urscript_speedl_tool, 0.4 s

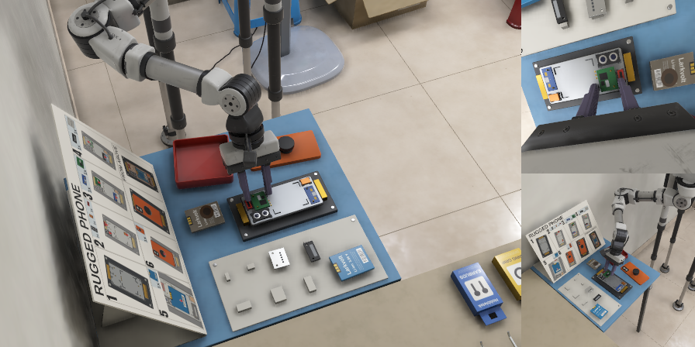R -30 1084 746, 13 93 -35, -94 0 -33, 36. Camera 1126, -2 81 59, 100 2 0

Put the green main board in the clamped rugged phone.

speedl(in_tool([0.013, 0.000, -0.026, 0.00, 0.00, 0.01]), a=5)
rq_move(173)
